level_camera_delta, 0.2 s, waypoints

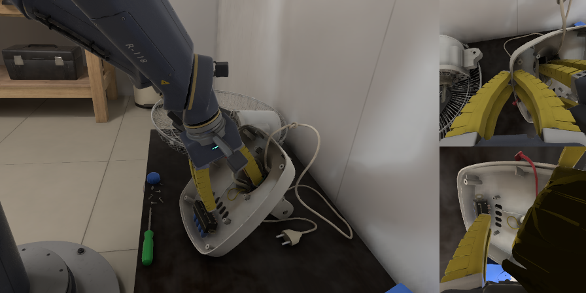R 42 342 470, 36 92 15, 86 -39 33, 81. L 41 285 567, 71 70 7, 11 -1 -99, 0. Camera 432, 2 46 89, 100 -5 0

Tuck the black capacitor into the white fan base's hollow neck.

R504502502498501504499 L500500500501501500500
